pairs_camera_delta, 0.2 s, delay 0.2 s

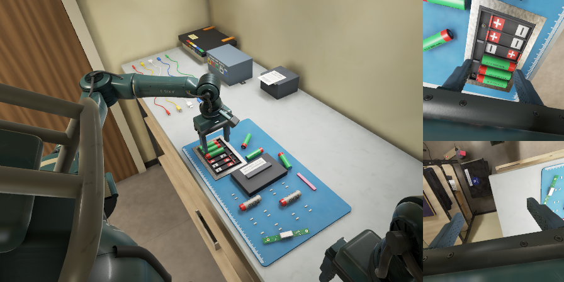R 190 220 318, 10 73 68, -48 -56 68, 110. L 15 8 842, 10 73 68, -85 42 -32, 72. Base. Camera 634, -10 -73 -68

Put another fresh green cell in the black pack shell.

R: position x=+0 y=+0 z=+0 | L: position x=+72 y=-32 z=+11 rotation rx=-2.7 ry=-16.9 rz=-15.8 grip=+2 | base forward=+0 left=+0 turn_left=+0.0
